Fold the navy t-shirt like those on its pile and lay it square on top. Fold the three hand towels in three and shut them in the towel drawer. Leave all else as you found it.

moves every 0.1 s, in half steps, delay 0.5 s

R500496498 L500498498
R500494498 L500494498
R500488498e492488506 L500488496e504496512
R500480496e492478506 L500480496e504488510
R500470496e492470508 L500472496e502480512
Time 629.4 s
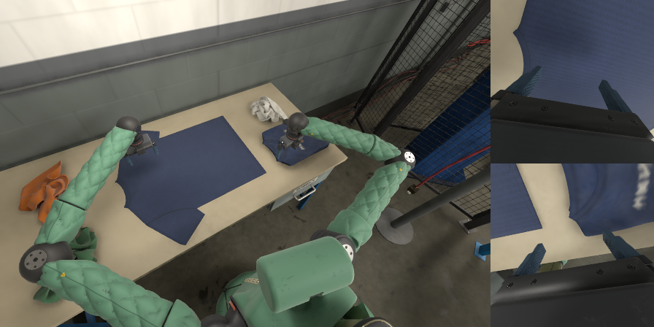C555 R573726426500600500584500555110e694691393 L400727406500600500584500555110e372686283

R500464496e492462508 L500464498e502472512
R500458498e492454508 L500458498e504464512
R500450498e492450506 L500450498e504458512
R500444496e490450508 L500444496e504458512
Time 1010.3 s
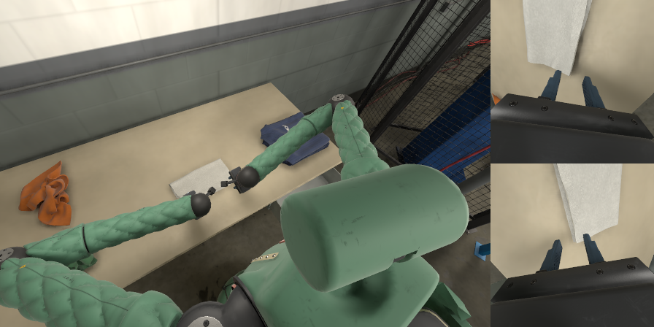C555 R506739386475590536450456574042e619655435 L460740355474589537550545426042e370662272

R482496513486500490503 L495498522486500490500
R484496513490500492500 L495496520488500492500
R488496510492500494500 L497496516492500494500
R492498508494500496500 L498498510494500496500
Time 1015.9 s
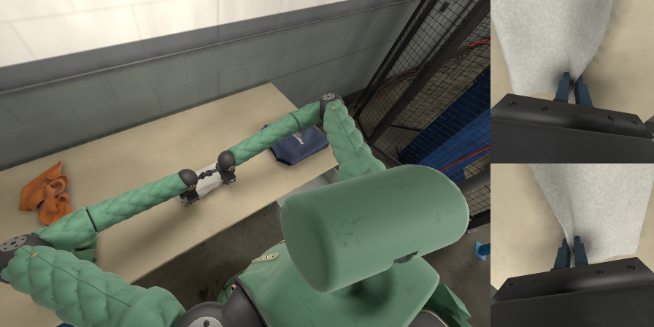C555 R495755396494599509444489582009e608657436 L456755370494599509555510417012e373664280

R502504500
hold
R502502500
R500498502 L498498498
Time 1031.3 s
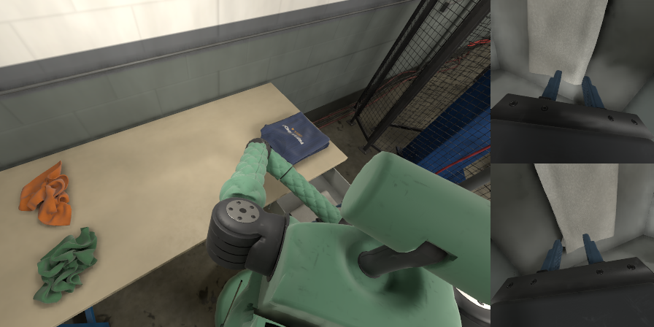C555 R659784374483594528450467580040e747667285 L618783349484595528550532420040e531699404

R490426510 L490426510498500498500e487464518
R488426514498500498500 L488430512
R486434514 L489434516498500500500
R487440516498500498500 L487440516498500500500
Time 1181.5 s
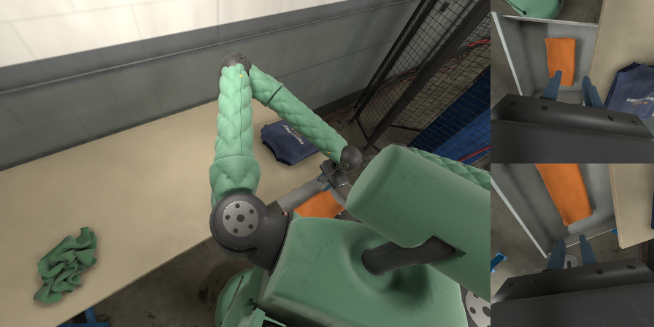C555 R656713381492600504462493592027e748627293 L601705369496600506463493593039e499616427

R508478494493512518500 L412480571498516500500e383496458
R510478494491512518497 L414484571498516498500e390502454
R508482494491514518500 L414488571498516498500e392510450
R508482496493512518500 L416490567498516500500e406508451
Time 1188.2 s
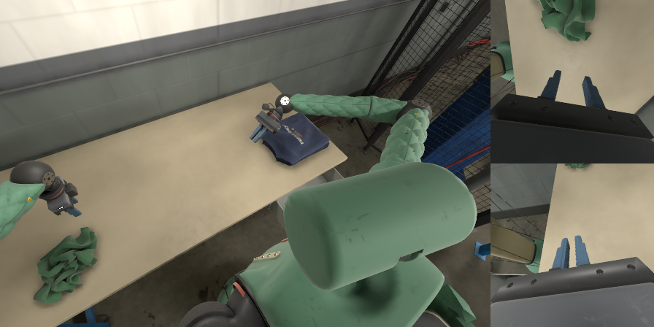C555 R526694416439558446434500575012e679638411 L368697329500600501444499583042e365623203

L422546449498486502500e504506492
L424550451500484502500e502504496
L428554452500484502500
L432560452500484502497
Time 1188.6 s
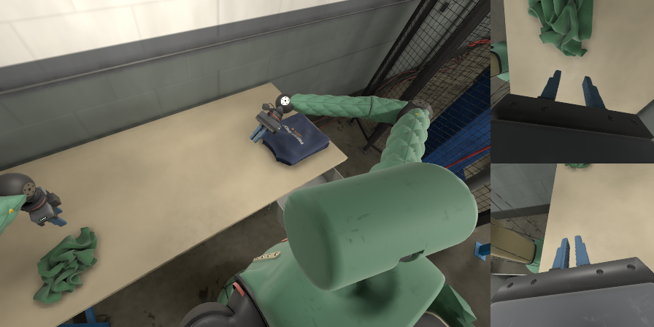C555 R526694416439558446434500575012e679638411 L355703320500600500438500578042e367626196

L445554460500486500500
L457544469500488500500
L471530479500492502500
L486516488500496502500
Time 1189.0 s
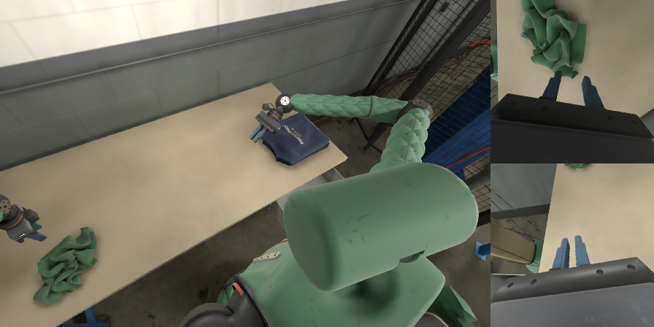C555 R526694416439558446434500575012e679638411 L337713310500600500430500571039e369628191

L494506494
hold
hold
hold
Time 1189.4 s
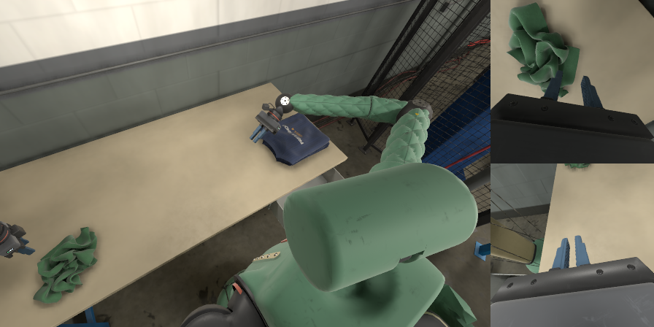C555 R526694416439558446434500575012e679638411 L324726301501600500423501563036e369631189

hold
hold
L502494498
L502494496
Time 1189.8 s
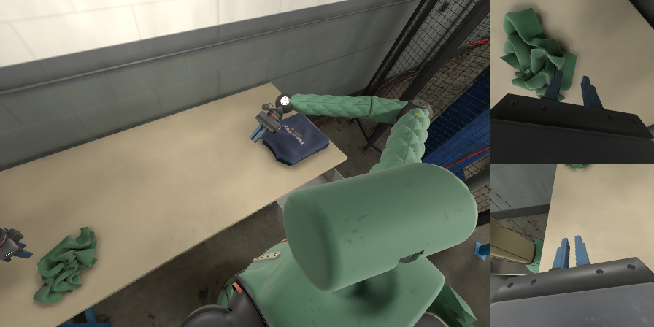C555 R526694416439558446434500575012e679638411 L322728300500600500421500562036e369631190

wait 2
L504496500
L504498500
L502500502
L500506504
L498514508
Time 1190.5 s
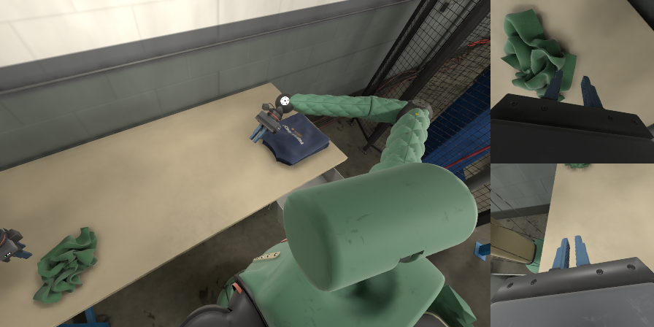C555 R526694416439558446434500575012e679638411 L322728299500600500422500562036e370631189

L498524510500500500497
L496534512
L496542512e485502543
L498544508
L500544504
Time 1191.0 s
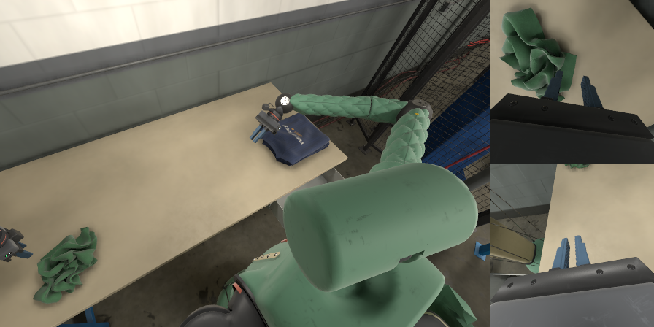C555 R526694416439558446434500575012e679638411 L322729300500600500422500562036e369631190

L504550500
L504548498
L512542490
L522532485
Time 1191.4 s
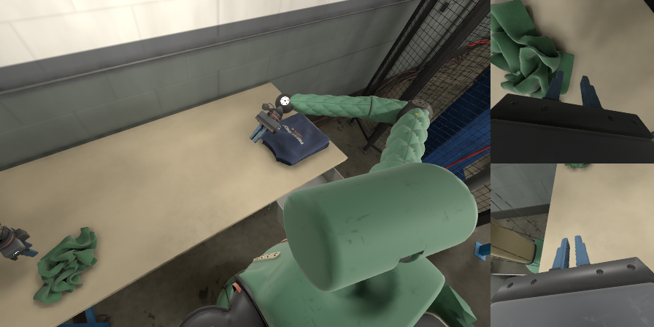C555 R526694416439558446434500575012e679639411 L321736302500600500422500562033e367632196

L527520481
L525508481
L519500483500498500500
L516498489
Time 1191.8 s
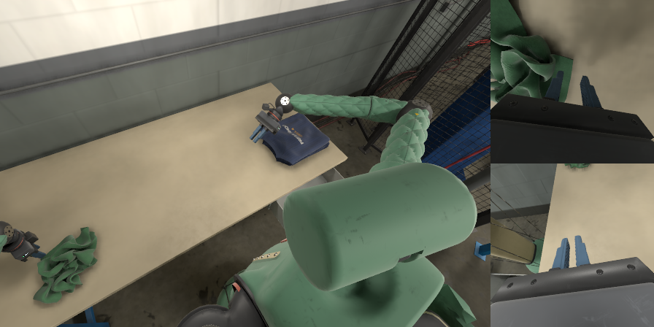C555 R526694416439558446434500575012e679639411 L320748303500600500422500562033e366634200

hold
hold
hold
hold
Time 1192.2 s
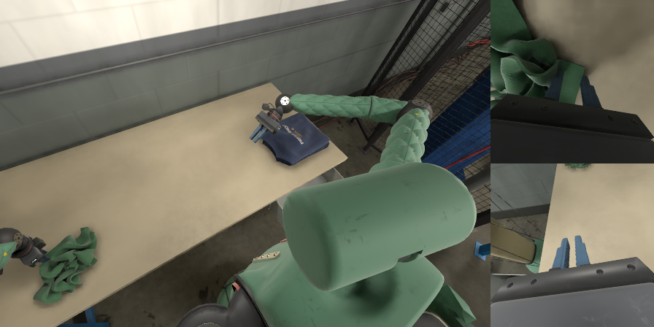C555 R526694416439558446434500575012e679639411 L325754300500600500421500562033e367635197

L504498498
L504500496
L506504496
L506504496502502500500
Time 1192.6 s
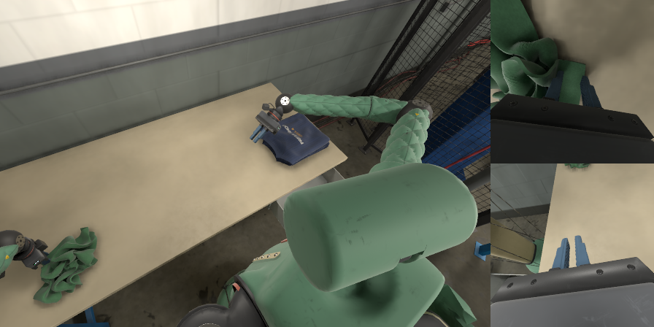C555 R526694416439558446434500575012e679639411 L326754298500600500421500561033e367636196

hold
hold
hold
hold
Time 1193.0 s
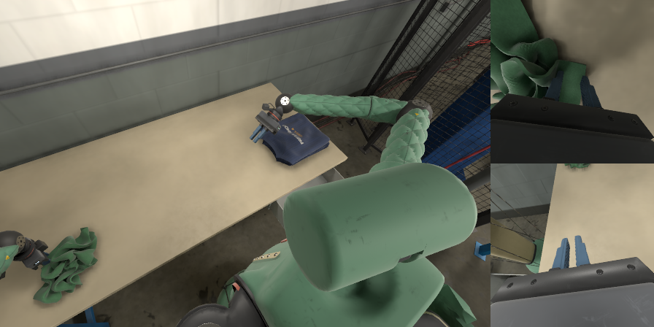C555 R526694416439558446434500575012e679639411 L327755298500600500421500561033e367636196

hold
L502500500
L502502500
hold
L502500498
L502502498
hold
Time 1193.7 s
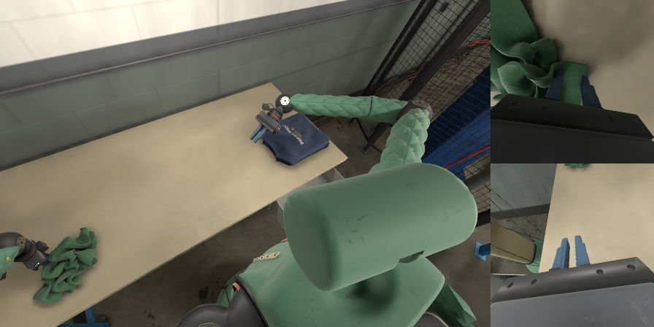C555 R526694416439558446434500575012e679639411 L327755298500600500422500562033e367636196

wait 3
L502502498500500502497
hold
L504502498500500502490
L506502496500500500495
L506500496500500500497
L506502496
L506502496500500500490
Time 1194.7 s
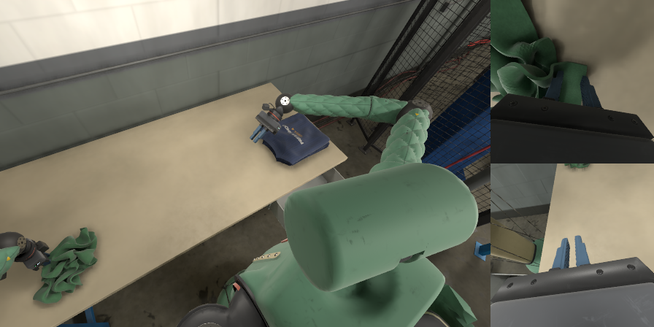C555 R526694416439558446434500575012e679639411 L327756298500600500422500562033e367636196

L506502496
L506502496500500500496
L508502494
L506502494500500500494
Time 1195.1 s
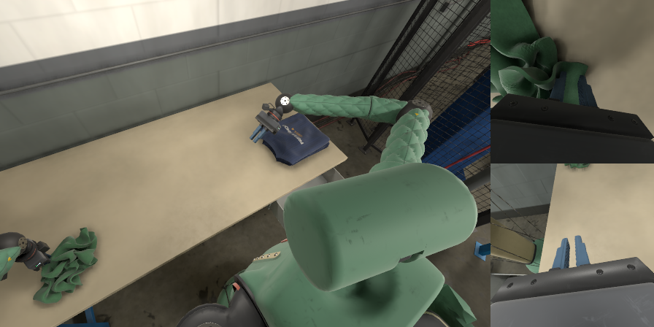C555 R526694416439558446434500575012e679639411 L327756297500600500422500562023e367636196

L506502494500500500494
L506504496
hold
L504502496
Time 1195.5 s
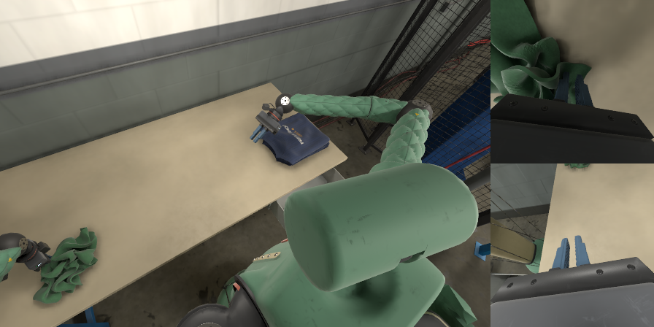C555 R526694416439558446434500575012e679639411 L328756297500600500422500562013e368636195

hold
hold
hold
L502500500
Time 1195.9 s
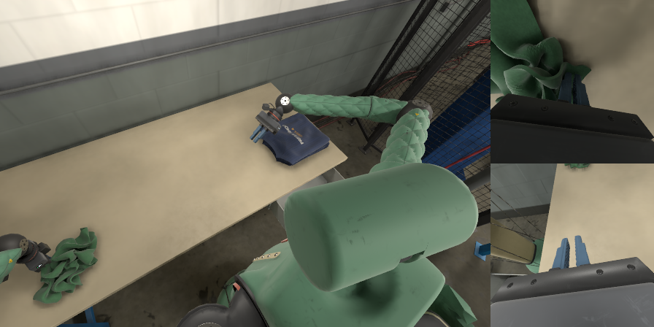C555 R526694416439558446434500575012e679639411 L329756297500600500422499562005e368636194

L498498504
L494492512
L491484518500502500495
L489474526
L487464532500504500500
L485456539500506500500
L485448543500508500500
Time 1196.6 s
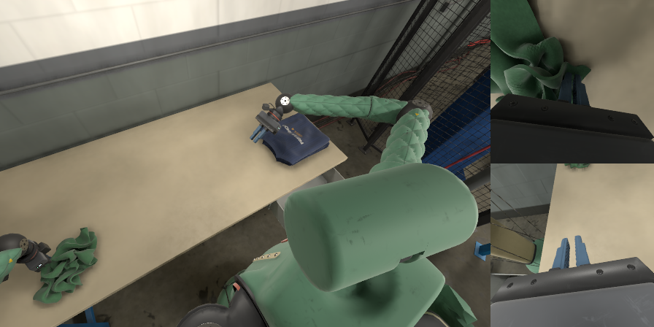C555 R526694416439558446434500575012e679639411 L329756297500600500422500562005e368636195

L490436548500510500500
L494428550500510500500
L496418554500512500500e488478544
L500412554500512500500
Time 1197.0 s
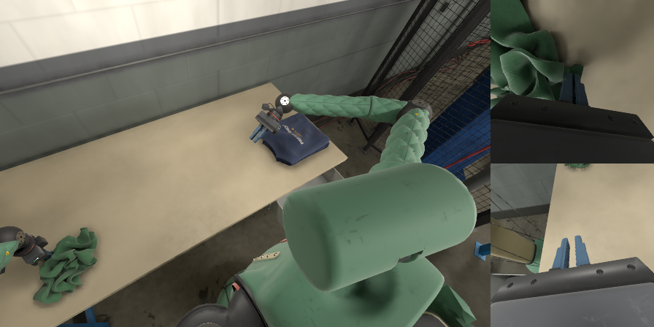C555 R525694416439558446434500575012e679639411 L326752302500600500423500563002e367636198

L506408550500514502500
L511410544500514502500
L511408540502516502500
L513406538502518502500
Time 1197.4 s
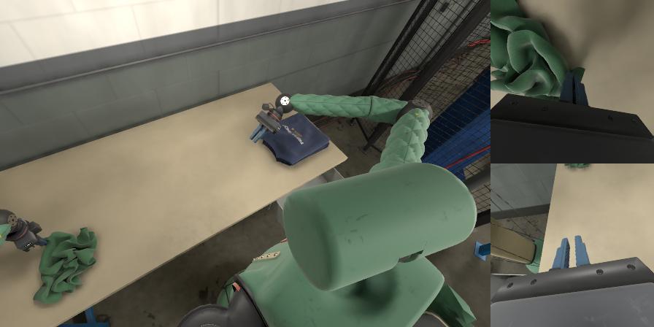C555 R526694416439558446434500575012e679639411 L323739312500600500427500568002e365634204

L515404536502518502500e495476528
L515404536502518502500e495474530
L517404535502516502500e495474532
L519400537502518502500e495476534
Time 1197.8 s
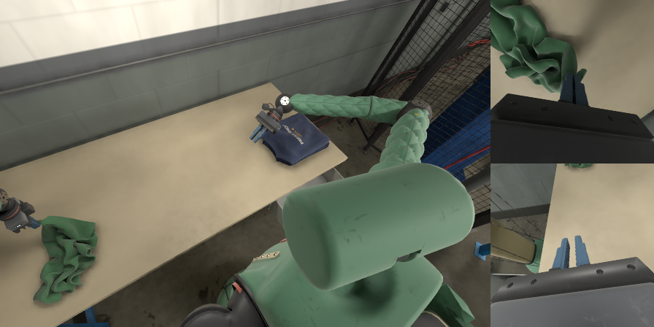C555 R526694416439558446434500575012e679639411 L323721323500600500434500575002e364629208

L521400535502518502500e495474536
L521404531502518504500e497470532
L525404531502518504500
L529404531502518502500
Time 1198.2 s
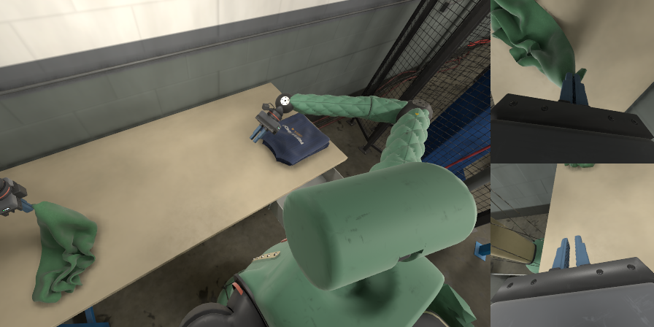C555 R526694416439558446434500575012e679638411 L326702331498600502444497583002e364624210

L533408531502518502500
L533414529502518502500
L537416529502518502500
L541418529502520504500e499470538
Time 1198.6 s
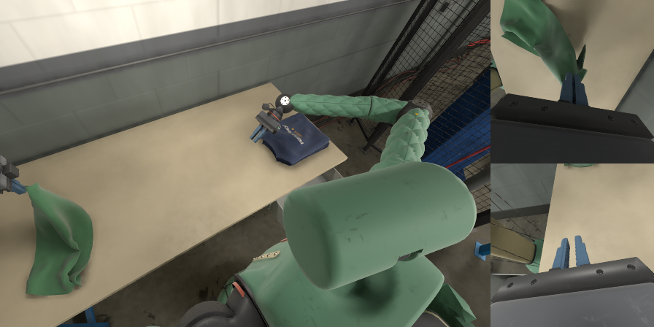C555 R526694416439558446434500575012e679638411 L329681339497600504455495589002e363618214

L547418526502522504500e501464536
L555416528502522504500
L559416530500524504500
L563414532500524504500
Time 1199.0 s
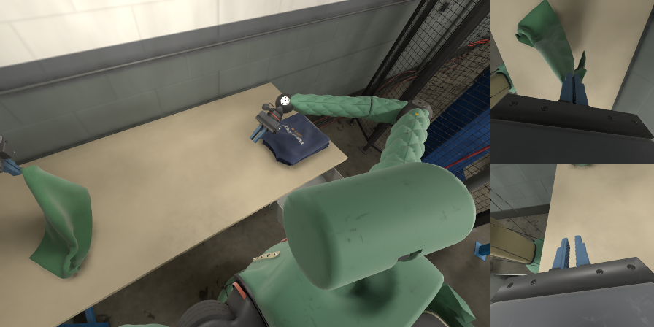C555 R526694416439558446434500575012e679639411 L336663346496600506467493594002e363613218

L567416534502524504500
L571416534502524504500e506460550
L575422533500524504500e508456554
L577428531500524504500e508462554
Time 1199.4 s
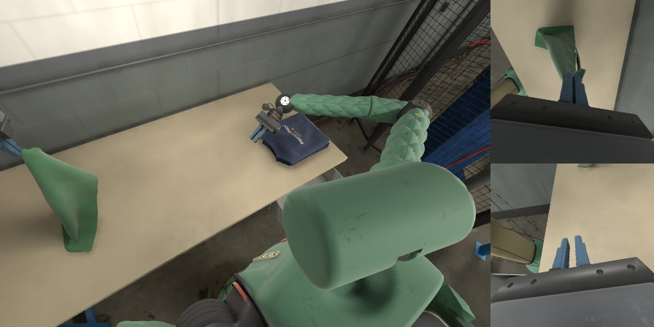C555 R526694416439558446434500575012e679639411 L345645352494599508482491598002e364606222

L579436533502524504500e508468556
L579442533502524504500e510466556
L577456531500522504500e510470554
L579466531500524504500e510476556
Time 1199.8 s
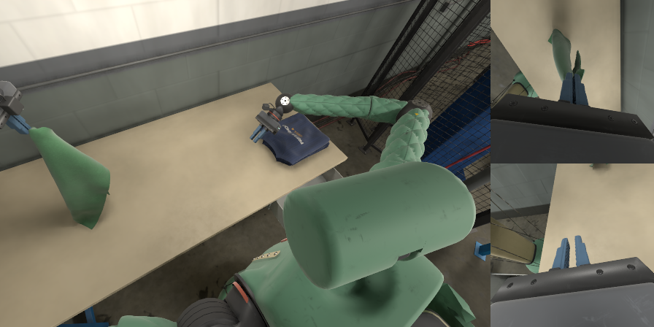C555 R526694416439558446434500575012e679639411 L359628360492599510500490599002e365599229

L581480529500524502500e510480556
L579492527500522502500
L581498525498520500500
L581502521496520500500
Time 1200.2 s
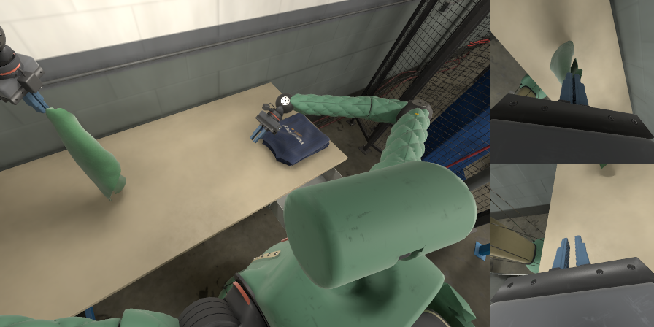C555 R526694416439558446434500575012e679638411 L375615367491599512517489598002e367591238

L585504517496520500500e512488558
L589508517496520498500e514486558
L590512513496520498500e514490560
L594518511496520500500e514494562
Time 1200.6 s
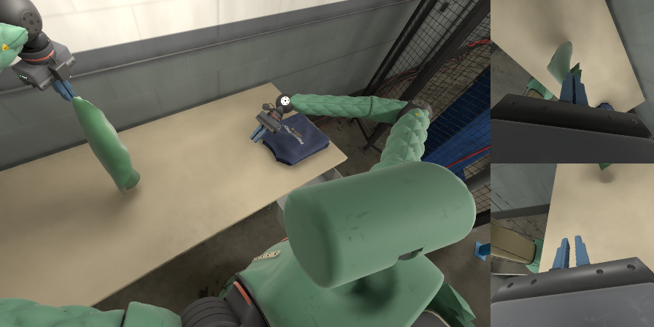C555 R526694416439558446434500575012e679639411 L393610374490599514534490594002e369586247

L592522509496520500500e514496562
L590526509496520498500e514500562
L582526507496516498500e514502558
L574528503496514498500e514504556
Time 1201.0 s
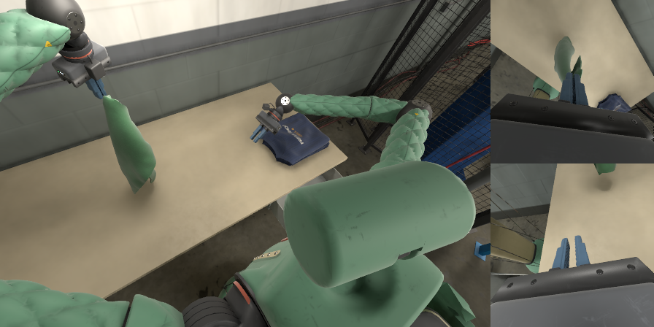C555 R526695416439558446434500575012e679639411 L411612379492599512547493588002e371583256

L564526502498514500500e512504548
L554524500498512500500
L542520499498508500500
L534516499498506498500
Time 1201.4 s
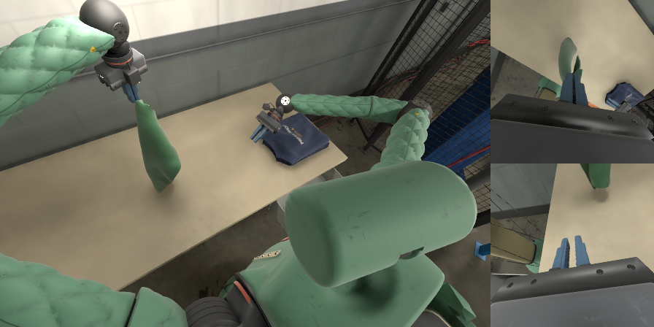C555 R526694416439558446434500575012e679638411 L431617382494599509559496580002e374581267

L522510499500504498500
L514506498500504500500
hold
hold
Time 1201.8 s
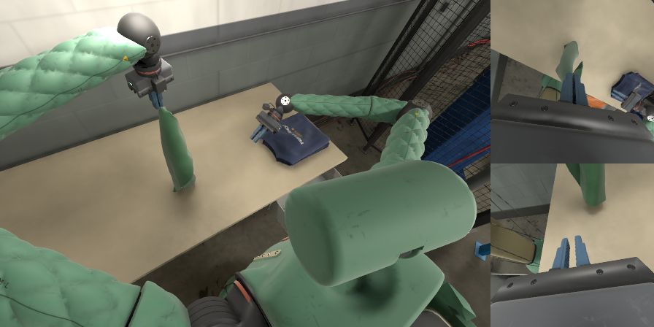C555 R526695416439558446434500575012e679638411 L445623384494600508567498574002e377581276

hold
hold
hold
L496500496
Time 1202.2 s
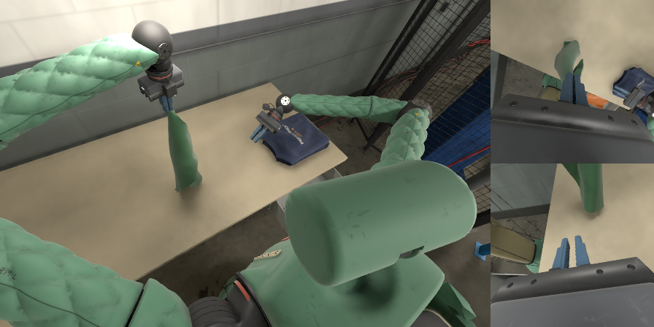C555 R526695416439558446434500575012e679638411 L451626384495600507569498572002e378581279

L496500494
hold
hold
hold
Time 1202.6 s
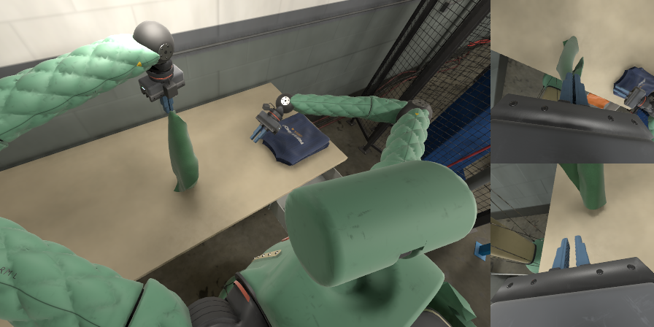C555 R526694416439558446434500575012e679638411 L451626384495600507569499572002e378581279

hold
hold
hold
hold
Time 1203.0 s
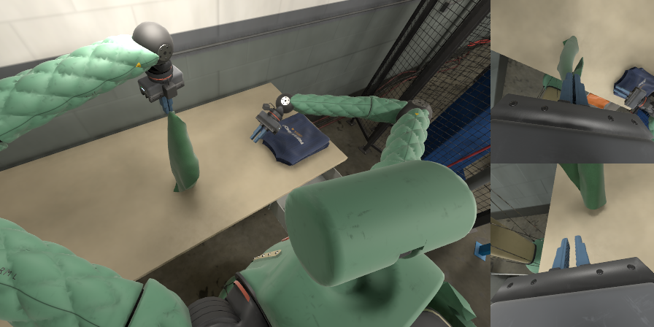C555 R526695416439558446434500575012e679638411 L450627384495600507569499572002e377582279

hold
hold
hold
hold
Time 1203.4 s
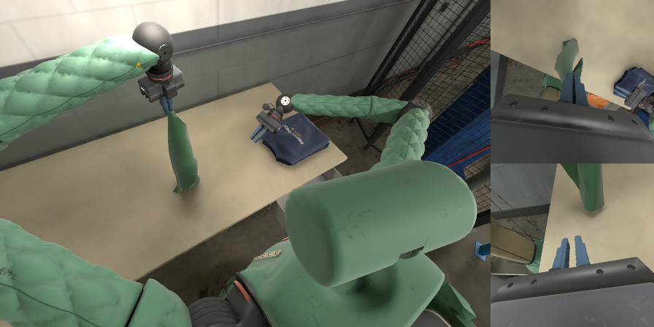C555 R526695416439558446434500575012e679638411 L450627384495600507569499572002e377582279

hold
hold
hold
hold
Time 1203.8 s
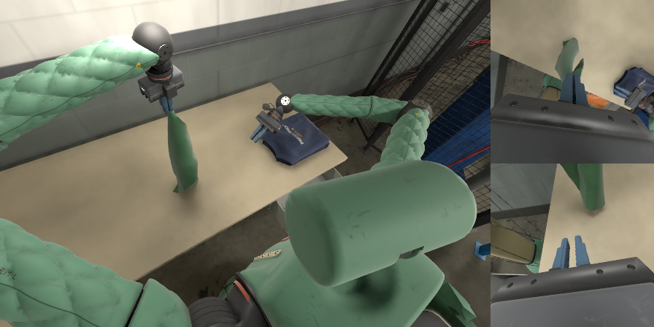C555 R526695416439558446434500575012e679638411 L450627384495600507569499572002e377582279

hold
hold
hold
hold
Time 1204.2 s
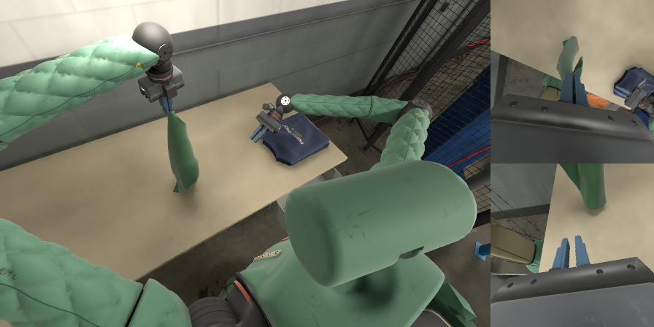C555 R526695416439558446434500575012e679638411 L450627384495600507569499572002e377582279

hold
hold
hold
hold
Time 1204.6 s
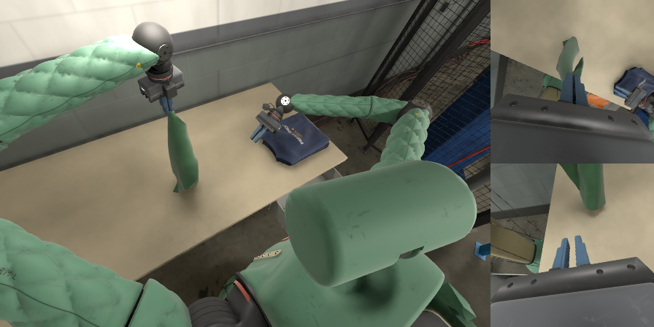C555 R526695416439558446434500575012e679638411 L450627384495600507569499572002e377582279

hold
hold
hold
hold
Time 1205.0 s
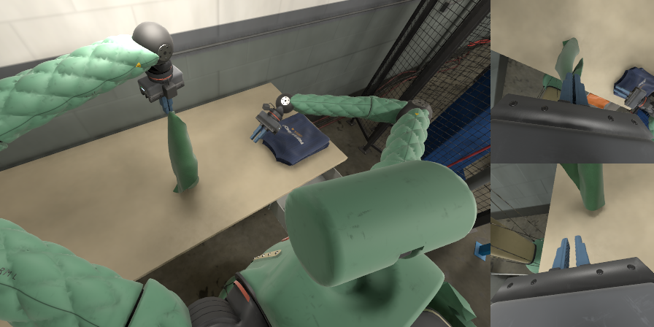C555 R526695416439558446434500575012e679638411 L450627384495600507569499572002e377582279

hold
hold
hold
hold
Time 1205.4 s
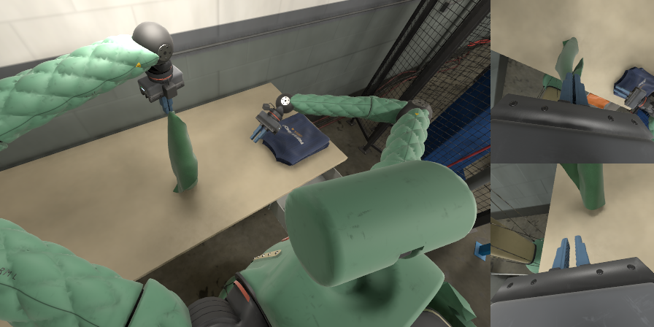C555 R526695416439558446434500575012e679638411 L450627384495600507569499572002e377582279

hold
hold
hold
hold
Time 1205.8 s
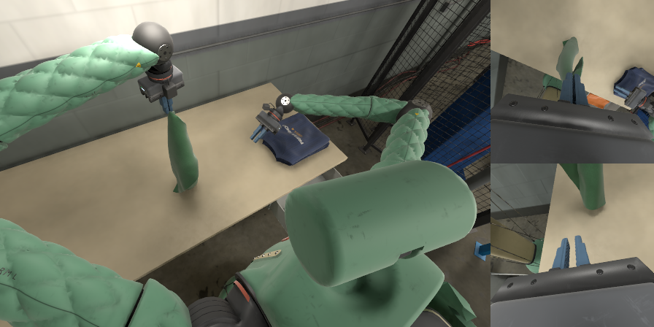C555 R526695416439558446434500575012e679638411 L450627384495600507569499572002e377582279

hold
hold
hold
hold
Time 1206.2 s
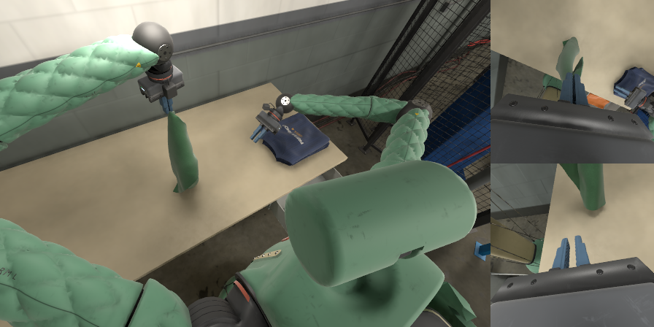C555 R526695416439558446434500575012e679638411 L450627384495600507569499572002e377582279

hold
hold
hold
hold
hold
